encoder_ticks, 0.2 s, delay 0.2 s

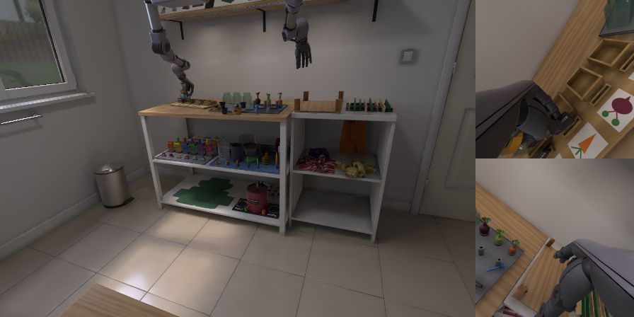R joints -42 67 107 27 -23 42, 354 -517 1130, 0 0 -100, 100 0 0, 96, tips 15 -12 123, 26 105 124, 5 106 125, -16 106 122, -40 102 103. L joints 15 11 57 23 -45 -40, 497 368 940, -9 19 -98, -90 40 16, 0, tips 15 -40 124, 21 -55 125, 5 -54 125, -12 -43 56, -28 -40 51. Torso joints 783. Base. Camera -1231 -803 1206, 85 38 -37, 39 -92 -6
1573,2812,3261,2357,1782,2521,96,15,-12,123,26,105,124,5,106,125,-16,106,122,-40,102,103,2214,2173,2691,2309,1541,1593,0,15,-40,124,21,-55,125,5,-54,125,-12,-43,56,-28,-40,51,783,0,0,2048

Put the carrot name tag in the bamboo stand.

1573,2812,3261,2357,1782,2521,96,15,-12,123,26,105,124,5,106,125,-16,106,122,-40,102,103,2214,2172,2688,2307,1546,1592,0,16,-54,119,20,-48,123,5,-48,122,-12,-43,56,-27,-40,51,783,0,0,2048
